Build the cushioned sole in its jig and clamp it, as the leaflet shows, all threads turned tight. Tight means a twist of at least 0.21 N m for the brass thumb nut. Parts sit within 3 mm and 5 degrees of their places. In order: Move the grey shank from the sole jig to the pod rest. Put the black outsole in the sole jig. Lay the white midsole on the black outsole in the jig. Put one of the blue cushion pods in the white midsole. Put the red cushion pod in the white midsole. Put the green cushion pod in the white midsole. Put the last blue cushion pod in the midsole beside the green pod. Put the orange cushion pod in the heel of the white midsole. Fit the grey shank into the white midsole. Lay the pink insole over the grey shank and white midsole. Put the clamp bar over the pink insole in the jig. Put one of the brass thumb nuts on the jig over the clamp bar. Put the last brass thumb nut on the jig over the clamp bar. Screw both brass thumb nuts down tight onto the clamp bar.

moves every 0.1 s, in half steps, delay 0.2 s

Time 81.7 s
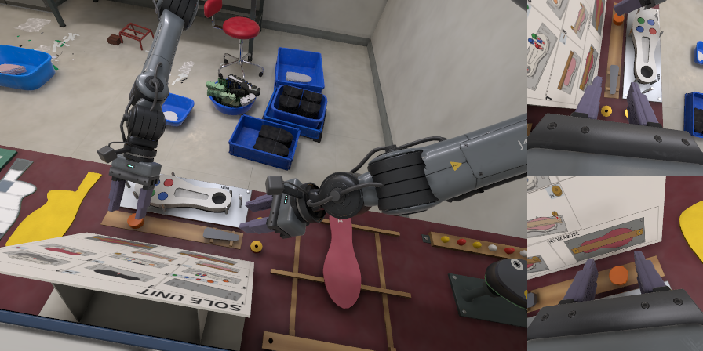C553 R438648322480567428404500527057e455583447 L508623313432572514520500598040e617529309

R500536500
R498520501
hold
hold
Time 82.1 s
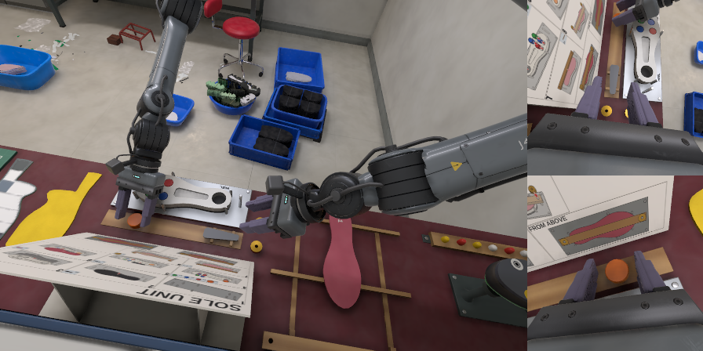C553 R438657322480567428404500527057e457583444 L508623313432572514520500598040e617529309

R500500500498500501460
R498500501498500501460
R500500500500500500460
hold
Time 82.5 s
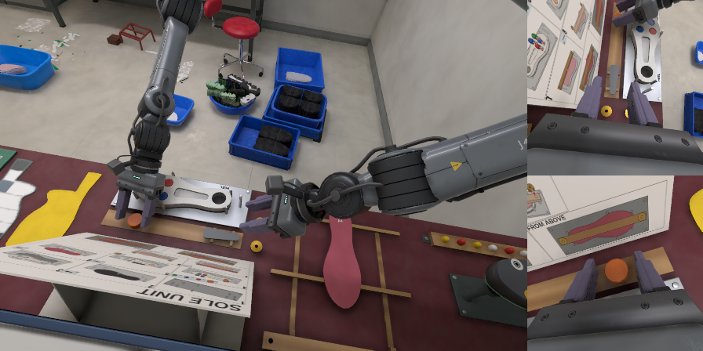C553 R438657322480566428404500527053e457583444 L508623313432572514520500598040e617529309

R500500500500500500460
R500500500500500500466
hold
hold
